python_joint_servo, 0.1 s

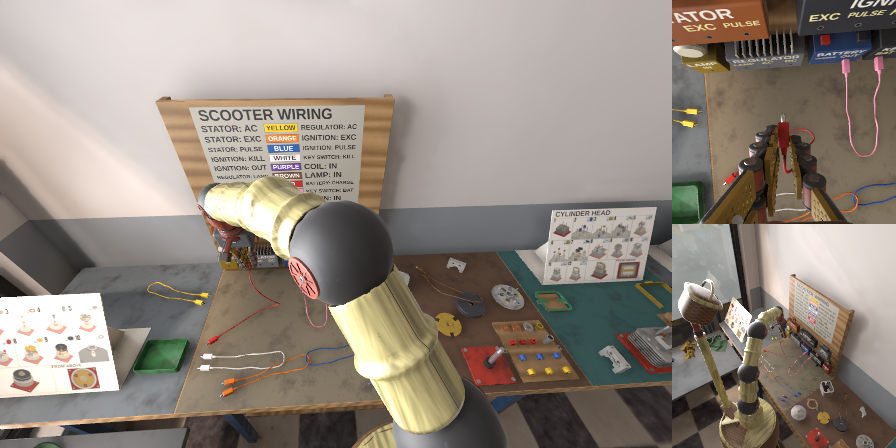R joints -28 18 19 78 -10 56 47, 648 281 253, 20 -5 -98, -25 -97 0, 11. Torso joints 214. Base. Camera 60 172 865, 73 -21 -65, -27 -96 0
arm.servo_j([-0.485, 0.307, 0.333, 1.362, -0.173, 0.982, 0.822])
arm.gripper.move(0.011)
torso.move(0.214)
base.move(0.000, 0.000, 0.000)

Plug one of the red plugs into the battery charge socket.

arm.servo_j([-0.433, 0.305, 0.375, 1.430, -0.184, 0.863, 0.785])
arm.gripper.move(0.000)
torso.move(0.213)
